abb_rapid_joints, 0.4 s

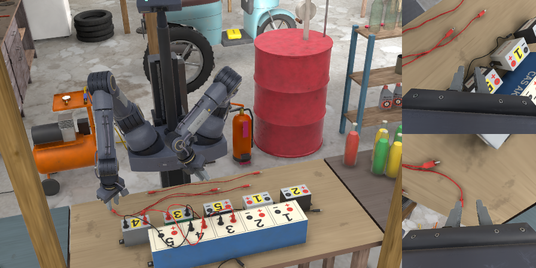R joints -4 34 -24 107 -17 46 -44, 387 -326 91, -20 -6 -98, 64 -76 -9, 28. L joints -20 51 23 97 -51 82 29, 405 56 156, -2 47 -88, 67 67 33, 19. Torso joints 548. Base. Camera 1856 -227 1282, -83 16 -53, 22 97 -5
T_ROB_R: MoveAbsJ [-3.6,34.5,-24.4,107.3,-16.7,46.3,-43.9], vmax, fine, tool0;
T_ROB_R: g_MoveTo 28.1;
T_ROB_L: MoveAbsJ [-19.9,51.0,22.7,97.0,-51.1,82.2,29.0], vmax, fine, tool0;
T_ROB_L: g_MoveTo 19.1;
Set_torso [547.8];
Set_base [0.0,0.0,0.0];

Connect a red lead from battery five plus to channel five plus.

T_ROB_R: MoveAbsJ [-9.2,41.2,-29.2,107.2,-20.4,50.9,-33.7], vmax, fine, tool0;
T_ROB_L: MoveAbsJ [-19.0,55.7,22.3,102.7,-53.1,83.1,19.9], vmax, fine, tool0;
Set_base [-0.1,-0.1,0.0];
